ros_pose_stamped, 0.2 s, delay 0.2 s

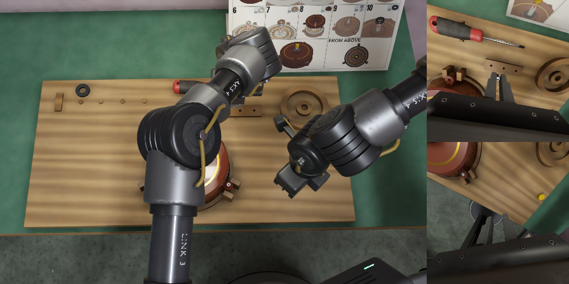R 359 -66 178, -1 0 -100, 47 -88 -1, 21. L 607 -16 88, 0 0 -100, -26 -97 0, 8. Base. Camera 143 167 1088, 35 -10 -93, -27 -96 0
right_pose: {position: {x: 0.3594, y: -0.0657, z: 0.1784}, orientation: {x: -0.970, y: -0.241, z: 0.003, w: 0.003}}
right_gripper: {position: 0.0210}
left_pose: {position: {x: 0.6072, y: -0.0159, z: 0.0883}, orientation: {x: -0.991, y: 0.131, z: -0.001, w: 0.000}}
left_gripper: {position: 0.0081}
base: {forward: 0.0000, left: 0.0000, turn_left: 0.000}

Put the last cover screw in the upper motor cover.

right_pose: {position: {x: 0.3594, y: -0.0651, z: 0.1785}, orientation: {x: -0.970, y: -0.241, z: 0.003, w: 0.002}}
left_pose: {position: {x: 0.6003, y: 0.0633, z: 0.1185}, orientation: {x: -0.991, y: 0.130, z: 0.000, w: -0.001}}
left_gripper: {position: 0.0000}
base: {forward: 0.0002, left: 0.0000, turn_left: 0.000}
